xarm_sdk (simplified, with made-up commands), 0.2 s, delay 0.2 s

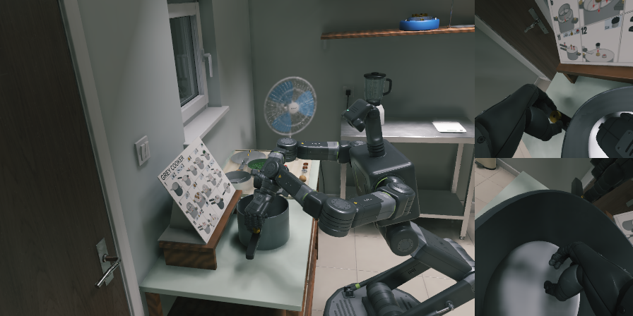R 547 85 21, -8 -12 -99, 50 86 -14, 32, tips 15 23 124, 24 71 125, 7 70 125, -10 41 66, -21 39 60. L 574 206 136, 1 0 -100, -76 -65 -1, 12, tips 15 -27 124, 15 -66 125, 6 -43 74, -10 -41 66, -22 -39 60. Base. Camera 605 1408 911, 1 -93 -38, -100 2 -7
right.set_servo_cartesian([547.0, 84.7, 21.3, -171.9, -0.3, 149.9])
right.set_gripper_position(287)
right.move_thumb(15.1, 23.0, 123.8)
right.move_index(23.9, 70.6, 125.2)
right.move_middle(6.7, 70.3, 125.1)
right.move_ring(-9.6, 40.7, 66.3)
right.move_little(-21.4, 38.8, 60.2)
left.set_servo_cartesian([573.6, 206.4, 136.3, -179.7, -0.4, -49.6])
left.set_gripper_position(110)
left.move_thumb(15.1, -27.4, 123.9)
left.move_index(14.9, -66.1, 125.2)
left.move_middle(6.0, -43.3, 73.7)
left.move_ring(-9.7, -40.6, 65.8)
left.move_little(-21.5, -39.1, 59.7)
base.move(0.0, 0.0, 0.0)

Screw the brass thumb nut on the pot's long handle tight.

right.set_servo_cartesian([543.5, 79.0, 0.8, -169.0, -0.1, 149.9])
right.set_gripper_position(337)
right.move_thumb(15.3, 23.0, 123.8)
right.move_index(25.5, 81.4, 127.4)
right.move_middle(6.7, 70.5, 125.2)
right.move_ring(-9.7, 40.7, 66.5)
right.move_little(-21.1, 38.9, 60.3)
left.set_servo_cartesian([574.4, 206.6, 134.0, -180.3, 0.0, -89.9])
left.set_gripper_position(0)
left.move_thumb(17.7, -51.9, 116.0)
left.move_index(19.0, -41.7, 116.5)
left.move_middle(6.0, -43.4, 71.3)
left.move_ring(-9.7, -40.6, 63.3)
left.move_little(-21.0, -39.1, 57.3)
base.move(-0.1, 0.0, 0.0)
